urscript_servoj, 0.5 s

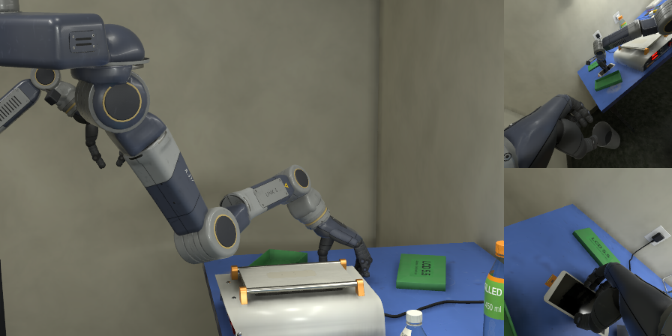R joints 26 35 -34 63 -12 -69 56, 610 -335 15, 2 -1 -100, 69 -73 2, 50, tips 15 10 124, 21 74 125, 4 77 125, -12 70 122, -27 88 109. L joints 64 49 -63 121 70 -87 -12, 410 156 240, 7 -9 -99, -63 77 -11, 24, tips 15 -27 124, 21 -66 125, 4 -66 125, -12 -66 121, -28 -69 109. Torso joints 582. Camera -873 -1229 611, 78 60 -21, 61 -80 -1
servoj([0.4480, 0.6128, -0.5933, 1.0919, -0.2052, -1.2045, 0.9757]) # right
rq_move(122) # right
set_thumb([0.015, 0.010, 0.124]) # right
set_index([0.021, 0.074, 0.125]) # right
set_middle([0.004, 0.077, 0.125]) # right
set_ring([-0.012, 0.070, 0.122]) # right
set_little([-0.027, 0.088, 0.109]) # right
servoj([1.1214, 0.8523, -1.1036, 2.1092, 1.2258, -1.5138, -0.2076]) # left
rq_move(191) # left
set_thumb([0.015, -0.027, 0.124]) # left
set_index([0.021, -0.066, 0.125]) # left
set_middle([0.004, -0.066, 0.125]) # left
set_ring([-0.012, -0.066, 0.121]) # left
set_little([-0.028, -0.069, 0.109]) # left
set_torso([0.582])

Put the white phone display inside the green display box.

servoj([0.4403, 0.6219, -0.5825, 1.1939, -0.2077, -1.3163, 0.9537]) # right
rq_move(162) # right
set_thumb([0.016, 0.028, 0.123]) # right
set_index([0.021, 0.065, 0.124]) # right
set_middle([0.004, 0.072, 0.124]) # right
set_ring([-0.013, 0.070, 0.122]) # right
set_little([-0.027, 0.089, 0.110]) # right
servoj([1.1231, 0.8521, -1.1030, 2.1119, 1.2268, -1.5149, -0.2069]) # left
rq_move(192) # left
set_middle([0.004, -0.065, 0.125]) # left
set_little([-0.027, -0.069, 0.109]) # left
